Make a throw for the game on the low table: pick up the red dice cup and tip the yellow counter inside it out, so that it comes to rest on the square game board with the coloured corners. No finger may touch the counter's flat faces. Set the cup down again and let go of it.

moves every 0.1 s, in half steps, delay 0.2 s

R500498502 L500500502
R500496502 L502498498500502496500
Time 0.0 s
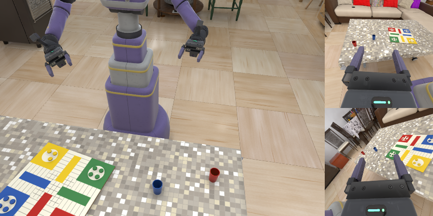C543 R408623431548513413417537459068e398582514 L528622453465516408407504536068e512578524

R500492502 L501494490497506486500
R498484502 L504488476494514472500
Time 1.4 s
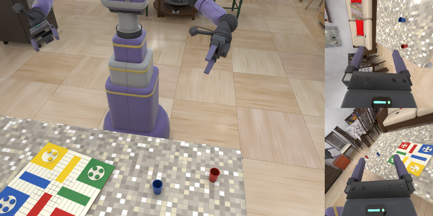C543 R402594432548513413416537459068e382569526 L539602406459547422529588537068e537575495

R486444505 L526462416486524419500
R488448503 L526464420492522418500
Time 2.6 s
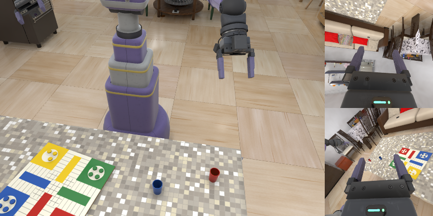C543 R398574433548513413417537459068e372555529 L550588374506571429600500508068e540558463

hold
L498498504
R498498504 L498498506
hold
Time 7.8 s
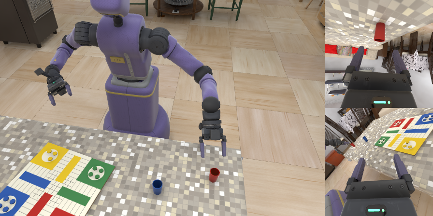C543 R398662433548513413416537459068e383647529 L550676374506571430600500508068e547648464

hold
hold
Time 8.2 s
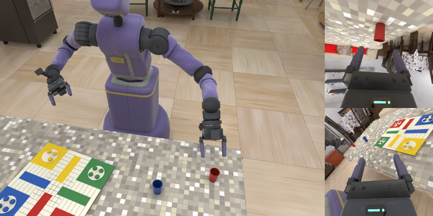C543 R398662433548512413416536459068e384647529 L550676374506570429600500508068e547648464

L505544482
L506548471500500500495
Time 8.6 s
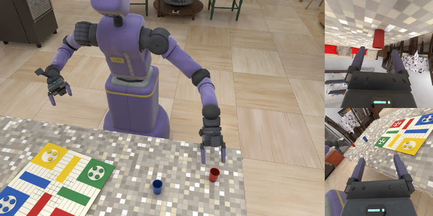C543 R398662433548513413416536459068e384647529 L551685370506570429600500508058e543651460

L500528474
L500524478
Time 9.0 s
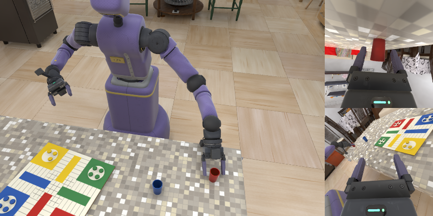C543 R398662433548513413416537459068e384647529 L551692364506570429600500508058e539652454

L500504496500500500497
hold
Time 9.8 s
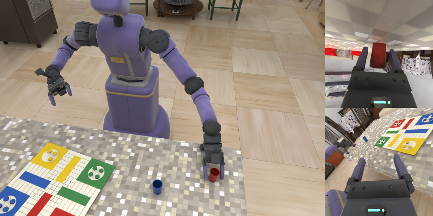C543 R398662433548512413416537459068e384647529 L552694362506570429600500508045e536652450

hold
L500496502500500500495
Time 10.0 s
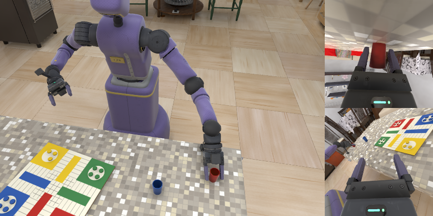C543 R398662433548512413416537459068e384647529 L552694362506571429600500508040e536652450

hold
L498498502500500500495
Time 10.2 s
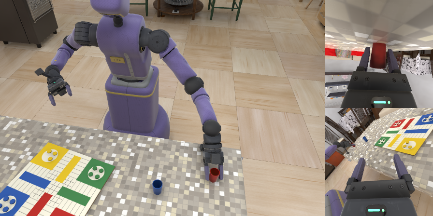C543 R398662433548513413416537459068e384647529 L552694362506571429600500508035e536652450

hold
hold
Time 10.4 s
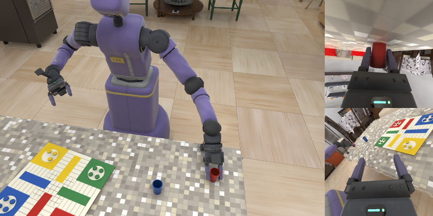C543 R398662433548513413416537459068e384647529 L552694362506571429600500508033e536652450

hold
L498488502500500500495
L496474502500502498500
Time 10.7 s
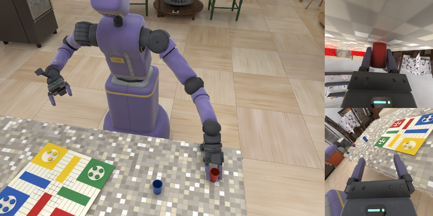C543 R398662433548512413416537459068e384647529 L552694362506571429600500508033e536652450

L486456503501512490500
L468442502503526480500
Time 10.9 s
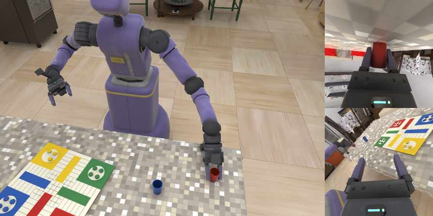C543 R398662433548513413416537459068e384647529 L551692361506571430600499508033e537652450

L440434502504540470500
L414434502503552462500
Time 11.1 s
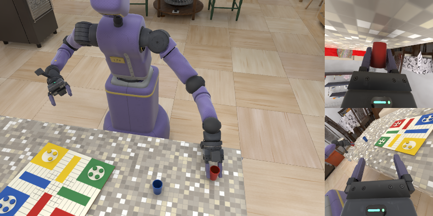C543 R398662433548513413416537459068e384647529 L549687362505571430600494502033e539650451

L396444502503560456500
L386454502503566452500
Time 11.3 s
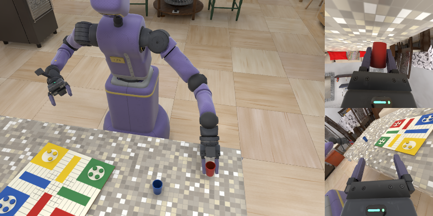C543 R398662433548512413416537459068e384647529 L542680362503572430597481485033e541648451

L380464503502568450500
L378472503502570450500
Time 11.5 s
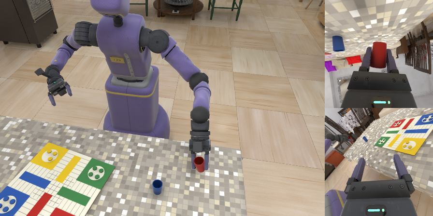C543 R398662433548512413416537459068e384647529 L533676361501572431590469469033e541647450

L378480501500572450500
L376484503498574450500
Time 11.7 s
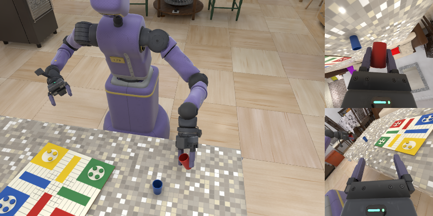C543 R398662433548512413416537459068e384647529 L517671362497574432566451443033e538646444

L378488503496574450500
L378492503496574450500
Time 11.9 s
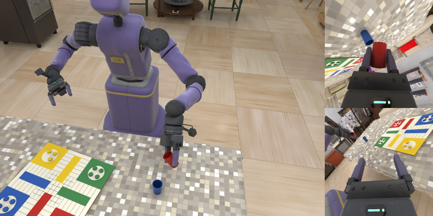C543 R398662433548513413416537459068e384647529 L507670361494575434546443432033e536646442

L378496503494574450500
L378500503493574452500
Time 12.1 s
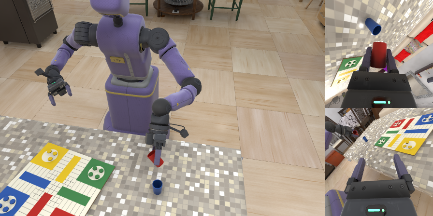C543 R398662433548513413416537459068e384647529 L491669362490576436506436423033e527645434

L378506503493574454500
L378510503491574455500
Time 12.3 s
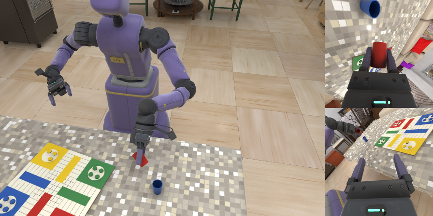C543 R398662433548513413416537459068e384647529 L477669362487577438473437428033e520643430

L378514503489574455500
L380520503489572457500
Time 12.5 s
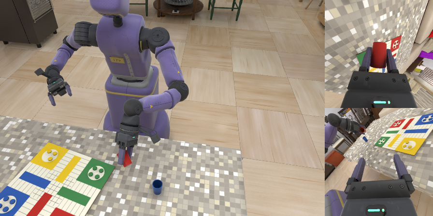C543 R398662433548513413416537459068e384647529 L464670361483578440444443441033e511642426

L384528502489568461500
L390534504489564465500
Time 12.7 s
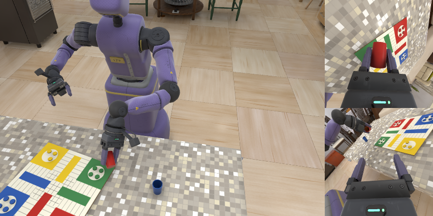C543 R398662433548512413416537459068e384647530 L451672361481579442421453461033e501639423

L410536505490554471500
L432534505490542479500
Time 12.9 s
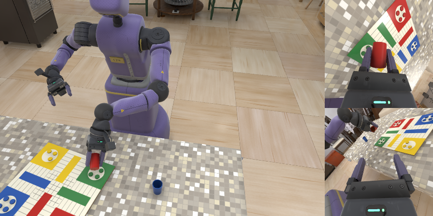C543 R398662433548512413416537459068e384647530 L441675361479580444410461478033e496638423

L456526503493528486500
L476516504495516492500
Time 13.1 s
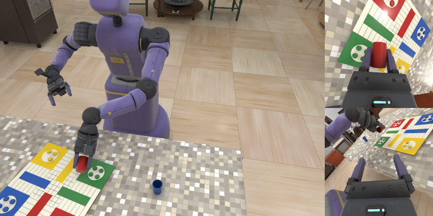C543 R398662433548512413416537459068e384647530 L431679361477581446404472499033e485637424

L492508505498508496500
hold
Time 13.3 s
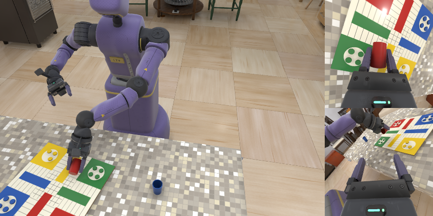C543 R398662433548512413416537459068e384647530 L425683361476581446403479512033e475635426

hold
hold
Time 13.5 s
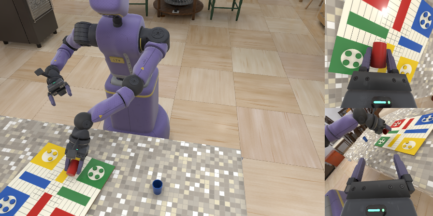C543 R398662433548512413416537459068e384647530 L424684361476581446403480514033e474635427

hold
L504502504494500500500
L504508502486500503500
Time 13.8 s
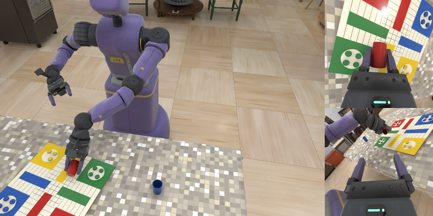C543 R398662433548512413416537459068e384647530 L424684361475581446403480514033e474635427

L504512500476500506500
L504512500470500506500
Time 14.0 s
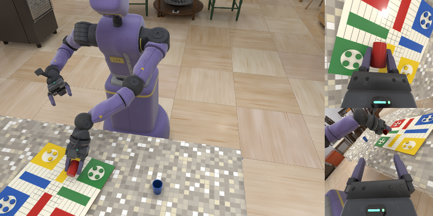C543 R398662433548512413416537459068e384647530 L424685361475578443403480515033e476637427

L502512500466500506500
L502512500464500507500
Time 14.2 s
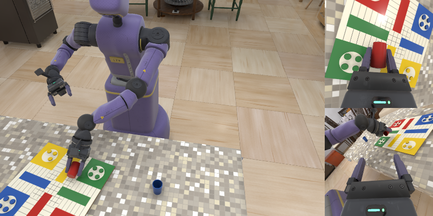C543 R398662433548512413416537459068e384647530 L424687360473571434404480518033e479640427

L500508500465500509500
L502506500465500509500
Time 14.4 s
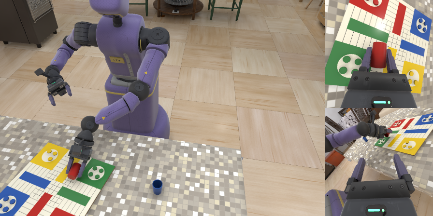C543 R398662433548512413416537459068e384647530 L424688360472563428404480519033e480642427

L502500500464500507500
L502494500466500506500
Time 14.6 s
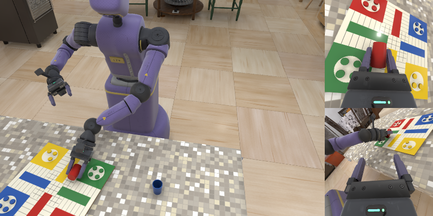C543 R398662433548512413416537459068e384647530 L424689360470549418405480523033e481647430

L502486500470500506500
L502482502472500506500
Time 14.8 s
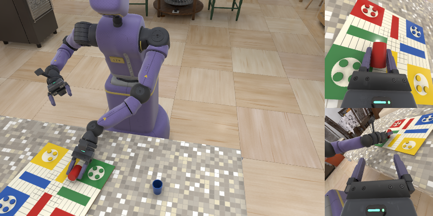C543 R398662433548512413416537459068e384647530 L424689359469538413405481525033e480650432

L502482502478500504500
L502486502484500503500
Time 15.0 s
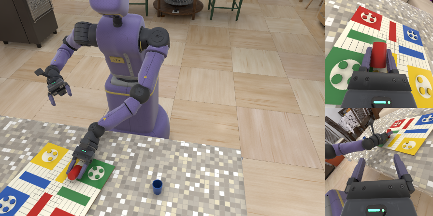C543 R398662433548512413416537459068e384647530 L424687359468528409406482527033e480651433

L502488502488500503500
L504492504492500501500
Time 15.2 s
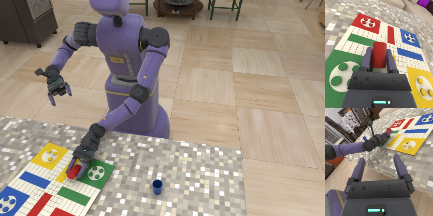C543 R398662433548512413416537459068e384647530 L423687359468523408406482528033e479651434

L502494504
hold
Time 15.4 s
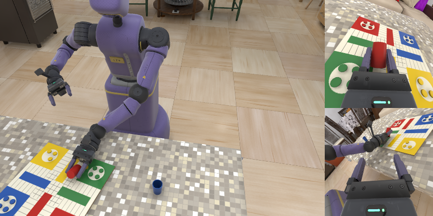C543 R398662433548512413416537459068e384647530 L423686359468519407406483529033e479652434

hold
hold
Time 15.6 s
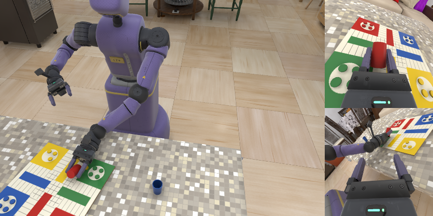C543 R398662433548512413416537459068e384647530 L423686359468519407406483529033e478652434

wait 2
L508494501
L508492501
hold
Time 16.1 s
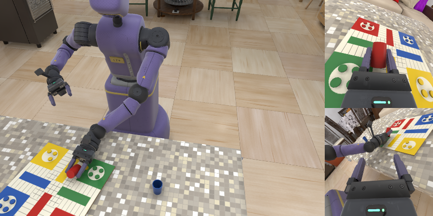C543 R398662433548512413416537459068e384647530 L423686359468519407406483529033e479652434

L504496504
hold
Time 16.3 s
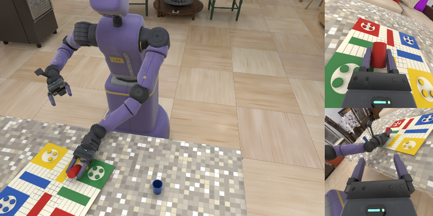C543 R398662433548512413416537459068e384647530 L424685359468519407406483529033e480652434

hold
L504490504
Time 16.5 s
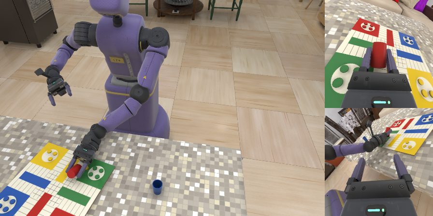C543 R398662433548512413416537459068e384647530 L424685359468519407406483529033e480652434

L506480504500500502500
L516466503505496510500
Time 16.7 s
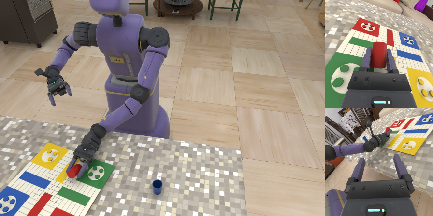C543 R398662433548512413416537459068e384647530 L424685359468519407406483529033e480652434

L534452502512490523500
L562444501521486537500
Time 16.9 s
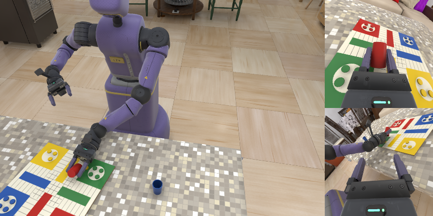C543 R398662433548512413416537459068e384647530 L425683359468519407406482528033e484652432

L588446502528480550500e595496487
L608454500530474558500
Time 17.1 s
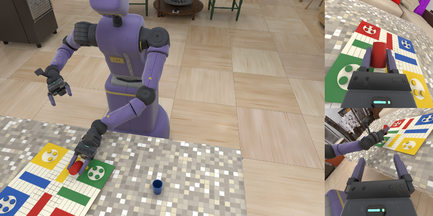C543 R398662433548512413416537459068e384647529 L429677359470521407407470523033e493652430

L618466499531468562500
L622474501531464568500
